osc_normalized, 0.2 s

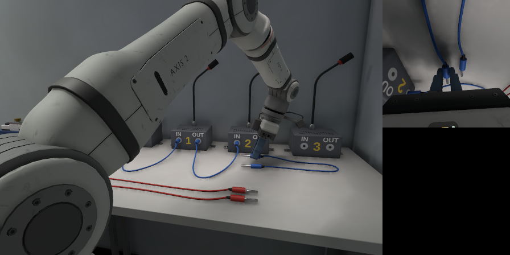R 604 -332 34, 5 34 -94, -99 16 1, 14. Camera -120 -154 288, 98 4 -22, 3 -100 -3

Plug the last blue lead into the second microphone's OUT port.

[-0.003, -0.002, 0.173, 0.000, 0.001, -0.143, 1.00]
